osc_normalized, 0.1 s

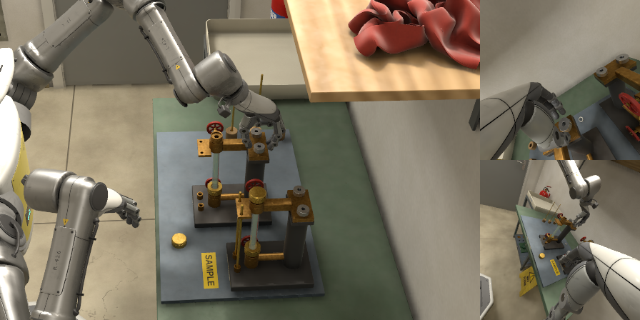R 312 -260 298, 0 0 -100, 79 61 0, 104, tips 9 -10 133, 25 112 135, 7 113 135, -11 113 131. L 683 15 265, 0 0 -100, -100 -2 0, 34, tips 14 -26 134, 26 -76 136, 6 -76 136, -11 -43 71. Base. Camera 385 -1308 1472, 14 72 -68, 99 -14 5

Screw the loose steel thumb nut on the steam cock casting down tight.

[0.001, -0.003, -0.001, 0.000, 0.000, 0.000, -1.00, 0.000, 0.000, 0.000, 0.000, 0.000, 0.000, 0.000, 0.000, 0.000, 0.000, 0.000, 0.000, 0.001, -0.004, -0.005, -0.002, -0.007, 0.297, 0.35, 0.000, 0.000, 0.000, 0.000, 0.000, 0.000, 0.000, 0.000, 0.000, 0.000, 0.000, 0.000, 0.000, 0.000, 0.000]
